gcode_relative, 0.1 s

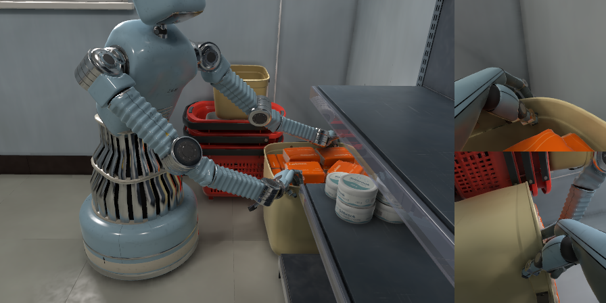R 503 349 334, 38 53 -76, -59 77 24, 0, tips 16 82 125, 26 95 127, 6 96 127, -11 98 122, -28 96 106. L 423 822 336, 38 41 -83, 58 -81 -13, 0, tips 16 -84 125, 24 -97 127, 6 -96 127, -11 -95 122, -28 -94 106. Camera 1095 -600 1004, -64 64 -42, 71 71 1

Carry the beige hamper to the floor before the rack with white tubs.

T1 G91 G1 X-0.1 Y0.9 Z1.5
T2 G91 G1 X0.2 Y1.1 Z2.4
